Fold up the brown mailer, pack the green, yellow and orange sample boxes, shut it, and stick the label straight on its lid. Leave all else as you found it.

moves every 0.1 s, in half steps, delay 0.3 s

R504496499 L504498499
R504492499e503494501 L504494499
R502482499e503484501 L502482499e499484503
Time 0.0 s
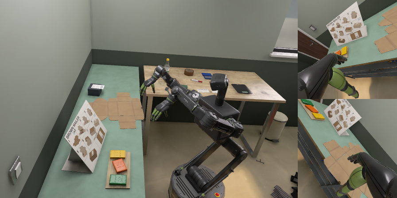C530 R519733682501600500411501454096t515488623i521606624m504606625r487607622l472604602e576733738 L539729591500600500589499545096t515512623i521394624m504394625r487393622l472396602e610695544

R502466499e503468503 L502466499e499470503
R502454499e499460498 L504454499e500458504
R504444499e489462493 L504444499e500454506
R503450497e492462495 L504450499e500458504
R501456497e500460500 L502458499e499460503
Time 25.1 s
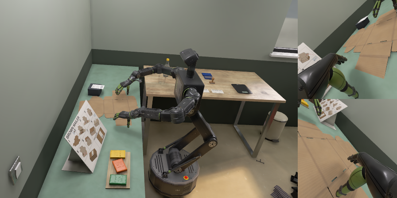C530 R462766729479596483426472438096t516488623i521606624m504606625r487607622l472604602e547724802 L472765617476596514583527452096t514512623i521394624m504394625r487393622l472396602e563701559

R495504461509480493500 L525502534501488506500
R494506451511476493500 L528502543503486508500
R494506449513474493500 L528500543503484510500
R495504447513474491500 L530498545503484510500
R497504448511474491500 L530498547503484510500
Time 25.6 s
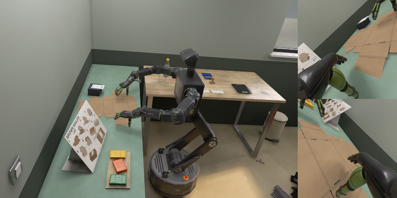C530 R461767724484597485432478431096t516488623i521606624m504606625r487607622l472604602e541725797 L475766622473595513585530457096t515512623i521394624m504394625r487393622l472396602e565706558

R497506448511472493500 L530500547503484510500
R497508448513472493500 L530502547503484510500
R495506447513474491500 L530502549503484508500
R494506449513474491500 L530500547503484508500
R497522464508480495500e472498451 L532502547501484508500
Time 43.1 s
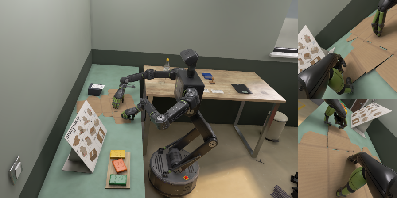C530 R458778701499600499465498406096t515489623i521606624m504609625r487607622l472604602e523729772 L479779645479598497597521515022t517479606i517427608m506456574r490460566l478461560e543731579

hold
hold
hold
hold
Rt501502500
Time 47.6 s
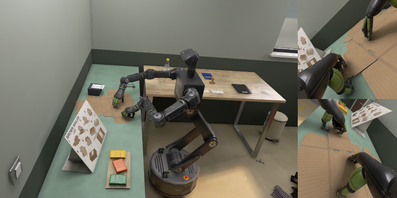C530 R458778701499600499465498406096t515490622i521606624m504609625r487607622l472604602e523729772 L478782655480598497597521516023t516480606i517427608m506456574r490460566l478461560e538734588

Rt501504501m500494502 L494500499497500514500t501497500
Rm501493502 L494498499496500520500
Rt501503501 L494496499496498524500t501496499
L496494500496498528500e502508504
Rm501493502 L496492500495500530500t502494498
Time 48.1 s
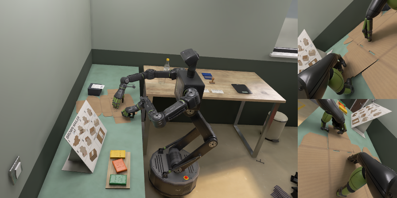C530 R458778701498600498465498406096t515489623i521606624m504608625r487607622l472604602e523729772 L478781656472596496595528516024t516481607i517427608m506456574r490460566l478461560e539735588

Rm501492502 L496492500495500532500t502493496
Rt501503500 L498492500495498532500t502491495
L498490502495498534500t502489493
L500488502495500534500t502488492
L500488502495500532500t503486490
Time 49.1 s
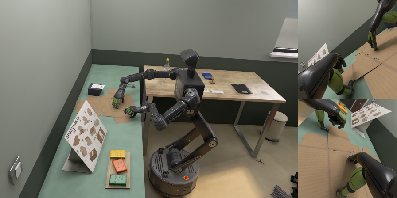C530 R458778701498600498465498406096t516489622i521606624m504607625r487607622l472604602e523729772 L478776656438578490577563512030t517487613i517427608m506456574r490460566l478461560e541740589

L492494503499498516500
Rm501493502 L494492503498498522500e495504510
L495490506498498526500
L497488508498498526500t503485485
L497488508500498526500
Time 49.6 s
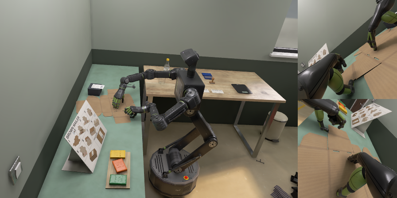C530 R458778700498600498465498406096t515489622i521606624m504606625r487607622l472604602e523729772 L479775656437577489576564512029t518486614i517427608m506456574r490460566l478461560e540740589

L497488508500498522500
Lt500492491
Rm500496502 L500498502499498510500t497505503
Rm500499501 Lt496507506
Rt500501500m500501501 Lt496505504
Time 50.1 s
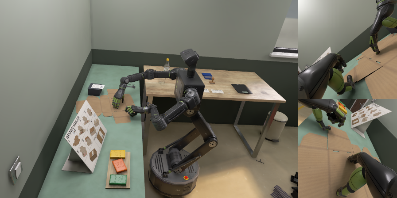C530 R458778701498600498465498406096t516490623i521606624m505603625r487607622l472604602e523729772 L478773657427568489567573511015t521472601i517427608m506456574r490460566l478461560e540741591

Rt500502500m499501500 Lt498503502
Rm499501501
Rt500501501 L500500500
Rt500500501m500499501
R506520505
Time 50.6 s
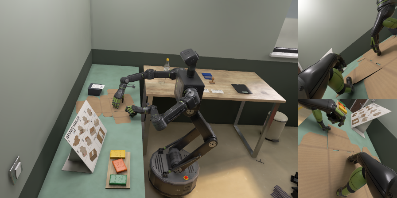C530 R458778701499600498465498406096t515490623i521606624m504606625r487607622l472604602e523729772 L478773657425565488564576511021t517478606i517427608m506456574r490460566l478461560e540742591

hold
Rt501503501
Rt502504501m500496501
Rt502505501
Rm500495501
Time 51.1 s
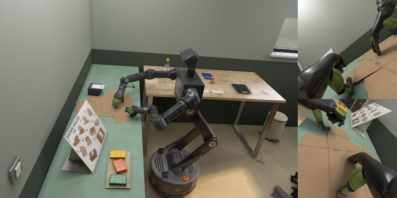C530 R458779701498600498465498406096t514488623i521606624m504609624r487607622l472604602e523729772 L478773657425565488564576511022t517479606i517427608m506456574r490460566l478461560e540742591

Rt502504500
hold
hold
Rt500502501m500497502
hold
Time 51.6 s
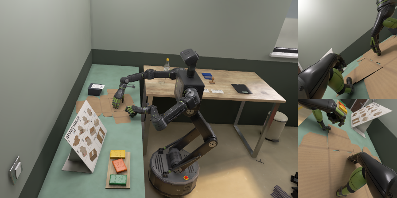C530 R458778701499600499465499406096t516490623i521606624m504608624r487607622l472604602e522729772 L478773656425565488564576511022t517479606i517427608m506456574r490460566l478461560e540742591

hold
Rt500503501
Rt500504501
Rt500504501
Rt500503501m500498501
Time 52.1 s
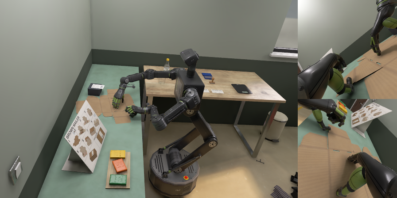C530 R458778701499600498465498406096t516489623i521606624m504608625r487607622l472604602e523729772 L478773656425565488564576511022t517479606i517427608m506456574r490460566l478461560e540742591

Rt500502500
Rm500497501
hold
Rt501504501
Rt501503501
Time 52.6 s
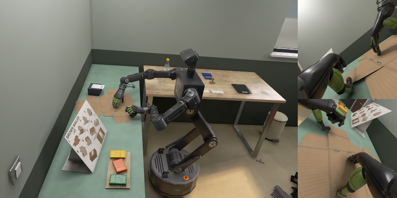C530 R458778701498600498465498406096t515489623i521606624m504608625r487607622l472604602e523729772 L478773657425565488564576511022t517479606i517427608m506456574r490460566l478461560e540742591

hold
hold
Rm500497501
Rt501503501
hold
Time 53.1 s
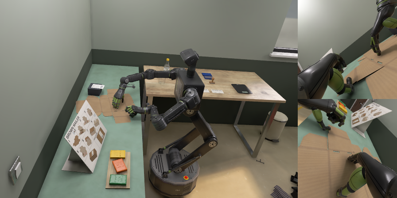C530 R458778701499600499465498406096t515490623i521606624m504608624r487607622l472604602e522729772 L478773656425565488564576511022t517479606i517427608m506456574r490460566l478461560e540742591

Rm500497502 L502494500500498496500t498508504i498491505
L504486502503498486500t498512509i498491508
Rt501503500 L506478505504498478500i499492506
Rt501502500m500497501 L508476505504496474500t499505505i500495504
L506478503504496474500
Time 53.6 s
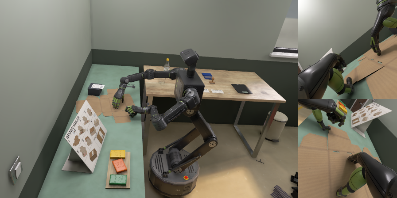C530 R458778701499600499465498406096t515490623i521606624m504608625r487607622l472604602e523729772 L479773657427567487566574512027t516482608i516423611m506456574r490460566l478461560e540741591

L504482502504496476500t499500500e488478501
Rt500502501m500498501 L502488502504498476500t500501500
L498498500506500474500
Rt500503501 L492510497506500474500t501500500
Rm500497501 L490514495506500474500
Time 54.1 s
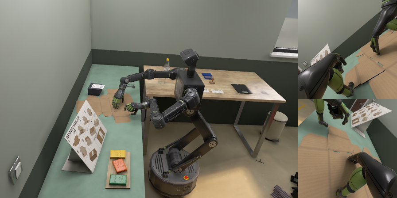C530 R458778701499600499465498406096t516489622i521606624m504608625r487607622l472604602e523729772 L480768658445583489581556517039t515490615i515416616m506456574r490460566l478461560e537736591

L490514495504500476500
L490512495504500476500
L492514497506500478500
L492516497503500486500
L494514497501500494500
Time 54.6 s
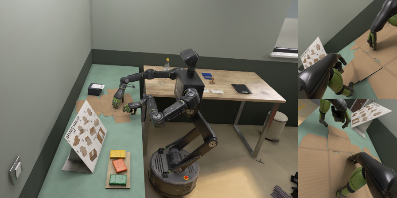C530 R458778701499600499465498406096t515489623i521606624m504609624r487607622l472604602e523729772 L479772657466594493592535519039t515490615i515416616m506456574r490460566l478461560e537735590

L496506500
L500502500
hold
hold
hold
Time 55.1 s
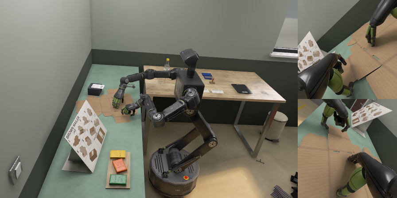C530 R458778701499600499465499406096t515490623i521606624m504609624r487607622l472604602e522729772 L478775657474597495594526520039t515490615i515416616m506456574r490460566l478461560e537736590

Rm500497502
Rm500496502
hold
hold
R506506505t500502500 L498508502500500498500
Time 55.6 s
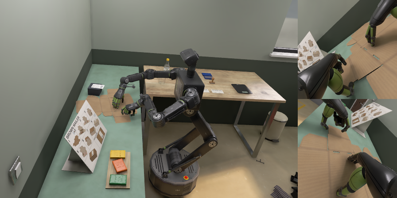C530 R458778701499600499465498406096t515490623i521606624m504609624r487607622l472604602e523729772 L478775657474596495594526520039t515490615i515416616m506456574r490460566l478461560e537736590

R506490505m500497501 L498518504500498496500e495498506
R506468497t500501501 L498516504e498500504
R507448487t500497500m500499500 L498506502
R510442479m500501499 L498500500
R510448479t500497500 L496500498
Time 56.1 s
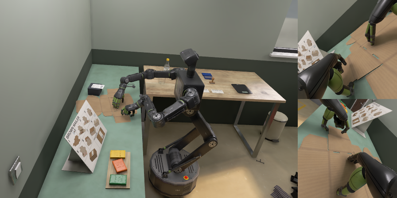C530 R459777701500600499465499406096t515492623i521606624m504606626r487607622l472604602e522727772 L477778657476597495595525521039t515490615i515416616m506456574r490460566l478461560e537736591

R507470487 L494500497
L492500499
R500498500 Lt499500500
L496500500
Lt500499500
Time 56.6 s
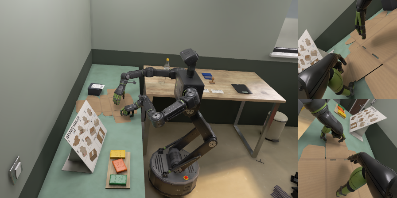C530 R460766697500600500465500406096t515488623i521606624m504606625r487607622l472604602e521723771 L476778657476597495595524521040t515491615i515416616m506456574r490460566l478461560e537736592

hold
L500500498500500502500i500505492
L502500500499500512500t501496500i500506498
L506502501496500524500t501492500i500505501m500500498r500500499l501500499
L508502501493500530500r500500498l501500498
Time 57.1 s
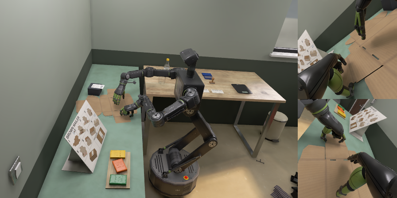C530 R460766697500600500465500406096t515488623i521606624m504606625r487607622l472604602e521723771 L475778657476597495595524521040t514492615i516417615m506456574r490460566l478461560e537736592

L504502500493500532500t501494500i500501502m500500497r500500497
L502502502493500532500l500499498
L500502500493498532500e501514508
L498502500493498532500m500500499
L496502500493500530500
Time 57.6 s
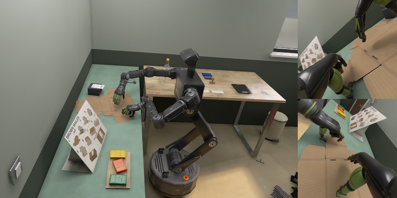C530 R460766697500600500465500406096t515488623i521606624m504606625r487607622l472604602e521723771 L477777658454588491586547518035t513489614i515422616m506456571r490460563l479461557e539740592

L494500497493500530500
L490500497493500530500
L484502495496498520500t504493500i500501499
L477506492
L469508491t504490499i500502499m500500499r500499499
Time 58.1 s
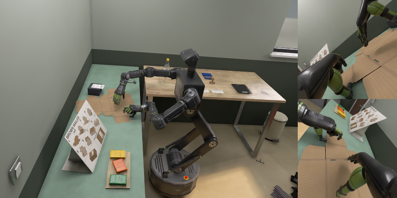C530 R460766697500600500465500406096t515488623i521606624m504606625r487607622l472604602e521723771 L477775659436575487574566515037t511491614i515422616m506456571r490460563l479460557e539742594

L463510491500498502500t504489499i500502499l500500499
L459514488503498490500t505488499i501503499r500499498e492486501
L457518488506498478500t505487499i500503498m500500499
L455520486506496474500t506486499i501503498l500500499
L457520488506496474500t506486499i500503498m500500499
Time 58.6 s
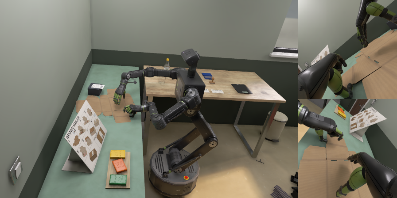C530 R461765697499600500465500406096t515488623i521606624m504606625r487607622l472604602e521723771 L476775659436576487574565515037t510492613i515424614m506456570r490459562l479460556e539743594

L494504499500500500500t506485499i500503498m500500499r500500499
L498500500t506486499i500501499
Lt505492500i500496501m500500502r500500502l501500502
Lt505498501i499491501m500500505r500501505l501501504
L488498497t505499501i499490501m500500506
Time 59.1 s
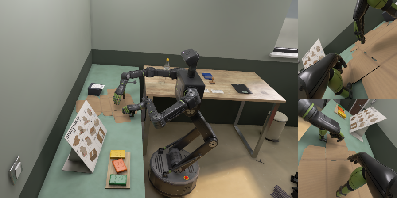C530 R460766697500600500465500406096t515488623i521606624m504606625r487607622l472604602e520723771 L476777660451587490585550516031t510489611i516429611m506456568r490459561l478460555e538740594

Lt505498501
L492500497t505497501l500500501
L494500497t506496501r500500501
L496500498
L498500498t506495500
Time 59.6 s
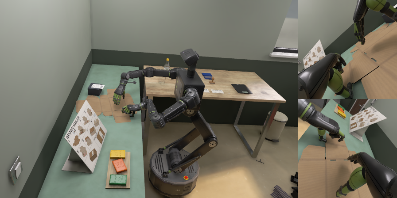C530 R460766697500600500465500406096t515488623i521606624m504606625r487607622l472604602e521723771 L476776659450586490584551516038t512491612i515418612m506456574r490460565l479461559e538740593

Lt506495500
L498498498
L498496498
hold
Lt503495499
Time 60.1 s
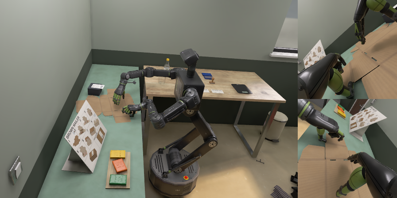C530 R460766697500600500465500406096t515488623i521606624m504606625r487607622l472604602e521723771 L476776659450586490584551516037t516489612i515418612m506456574r490460566l479461559e538740593

hold
Lt502495499
Lt501495499
Lt500495500
hold
Lt499495500
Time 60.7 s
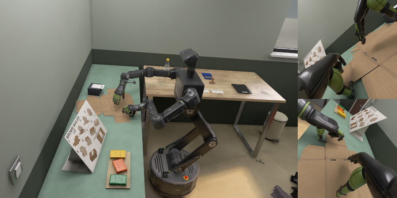C530 R460766697500600500465500406096t515488623i521606624m504606625r487607622l472604602e521723771 L476776659449586490584552516036t518489612i515418612m506456574r490460566l479461559e538740593

hold
Lt499495499
Lt498494499
hold
Lt498494500
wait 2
Lt498494499
hold
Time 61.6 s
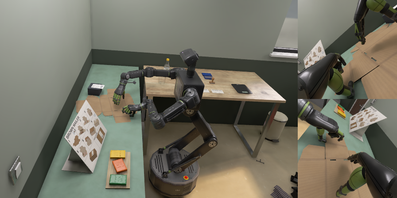C530 R460766697500600500465500406096t515488623i521606624m504606625r487607622l472604602e521723771 L476776660449586490584552517036t516489612i515418612m506456574r490460566l479461559e538741593

hold
hold
Lt498494499
hold
hold
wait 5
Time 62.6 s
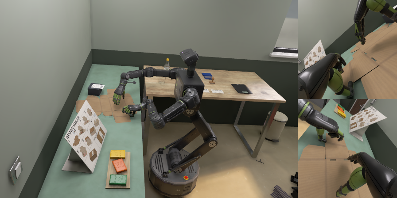C530 R460766697500600500465500406096t515488623i521606624m504606625r487607622l472604602e521723771 L476777660449586490584552517036t515488612i515418612m506456574r490460566l479461559e538741593

hold
hold
hold
hold
Lt499493499
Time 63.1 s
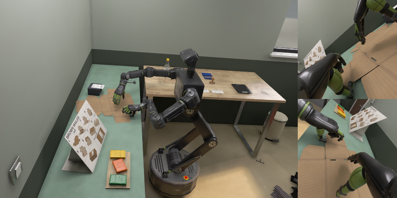C530 R460766697500600500465500406096t515488623i521606624m504606625r487607622l472604602e521723771 L476777659449586490584552517036t515488612i515418612m506456574r490460566l479461559e538741593

hold
hold
hold
hold
hold
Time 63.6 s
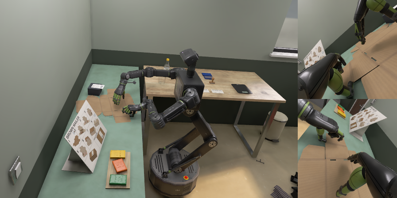C530 R460766697500600500465500406096t515488623i521606624m504606625r487607622l472604602e521723771 L476777659449586490584552517036t515488612i515418612m506456574r490460566l479461559e538741593

L510494501t500496500i501505495
L522490504t501499500e498496502
L530472507500500500500i501505496e494490501
L528460506t500502500i500504499e492488499
L518472504t500499500i500502500e494490499
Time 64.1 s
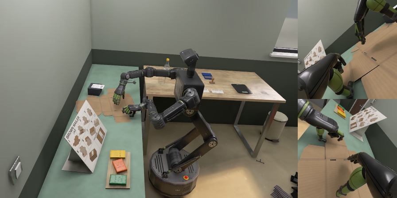C530 R460766697500600500465500406096t515488623i521606624m504606625r487607622l472604602e521723771 L477777660449585490584552517032t515486612i516421610m506456574r490460566l479461559e538741593

Lt500491498i501507498m500500498r500500498l500500498e498496500
L502498500t501496495i500502500m500500499r499500500l500500501
Lt501497495m500500501l500500501
Lm500500501r500500501l500500501
Lt501499498
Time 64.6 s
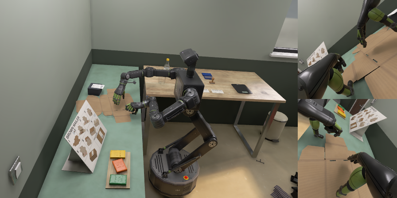C530 R460766697500600500465500406096t515488623i521606624m504606625r487607622l472604602e521723771 L482771661449585490584552517029t515485612i516426607m506456574r490460566l479461559e537739593

Lt500496499i500504499
L504496498t501491498i502509497m500500497r500500497l501500497
Lt500499500i500501500m500500499r499500500l501500500
Lt500501501i499496501m500500501r500500501
Lt500503501i499494502m500500502r500500502
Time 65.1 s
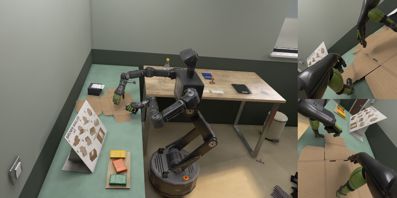C530 R460766697500600500465500406096t515488623i521606624m504606625r487607622l472604602e521723771 L482771661449585489584552517022t516480606i517429607m506456574r490460566l479461560e537739593

hold
B503500498
B513500493
B523500487
B527500484
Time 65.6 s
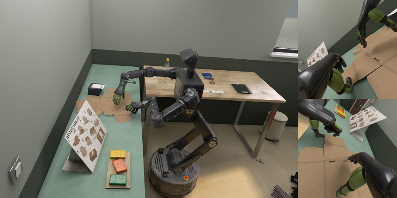C530 R460766697500600500465500406096t515488623i521606624m504606625r487607622l472604602e520723772 L482770661449585490584552517022t516479606i517428608m506456574r490460566l479461560e537739593

B521500488
hold
hold
hold
hold
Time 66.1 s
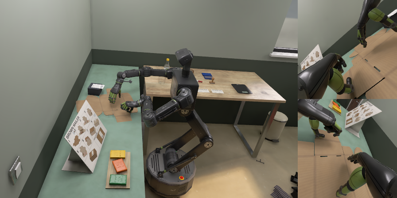C530 R448767702501600500461500408096t515488623i521606624m504606625r487607622l472604602e514723774 L468772665450586492585551513022t517479606i517428608m506456574r490460566l479461560e523739596

hold
hold
hold
hold
hold
